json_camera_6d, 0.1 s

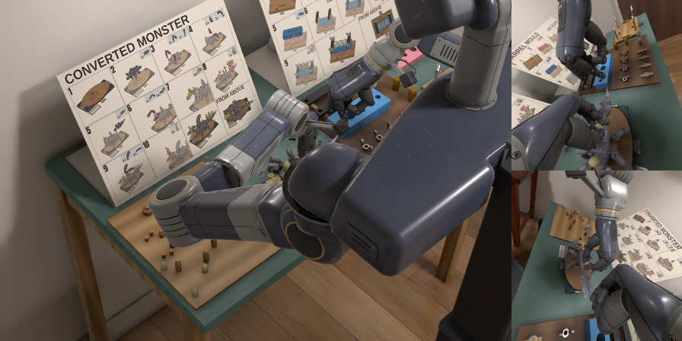R 191 -109 1783, -1 68 73, -98 14 -14, 0, tips 21 44 80, 18 47 124, 6 43 74, -10 40 66, -22 39 59. L 103 -37 1769, 1 70 71, -27 69 -67, 2, tips 16 -38 124, 24 -55 125, 5 -56 124, -10 -43 56, -22 -42 51. Base. Camera 1345, 1 -68 -73
{"right": {"position": [0.191, -0.109, 1.783], "rotation": [0.200, 0.717, -0.668, -0.980, 0.139, -0.144], "gripper": 0.000, "thumb": [0.021, 0.044, 0.080], "index": [0.018, 0.047, 0.124], "middle": [0.006, 0.043, 0.074], "ring": [-0.010, 0.040, 0.066], "little": [-0.022, 0.039, 0.059]}, "left": {"position": [0.103, -0.037, 1.769], "rotation": [0.963, 0.182, -0.197, -0.268, 0.691, -0.672], "gripper": 0.002, "thumb": [0.016, -0.038, 0.124], "index": [0.024, -0.055, 0.125], "middle": [0.005, -0.056, 0.124], "ring": [-0.010, -0.043, 0.056], "little": [-0.022, -0.042, 0.051]}, "base": [0.000, 0.000, 0.000]}

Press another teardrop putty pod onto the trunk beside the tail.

{"right": {"position": [0.191, -0.109, 1.784], "rotation": [0.200, 0.716, -0.669, -0.980, 0.139, -0.144], "gripper": 0.000, "thumb": [0.021, 0.044, 0.081], "index": [0.018, 0.047, 0.125], "middle": [0.006, 0.043, 0.074], "ring": [-0.010, 0.040, 0.066], "little": [-0.022, 0.039, 0.060]}, "left": {"position": [0.102, -0.032, 1.774], "rotation": [0.963, 0.180, -0.199, -0.268, 0.684, -0.679], "gripper": 0.000, "thumb": [0.018, -0.058, 0.117], "index": [0.022, -0.046, 0.122], "middle": [0.005, -0.050, 0.122], "ring": [-0.011, -0.043, 0.056], "little": [-0.022, -0.042, 0.051]}, "base": [0.000, 0.000, 0.000]}
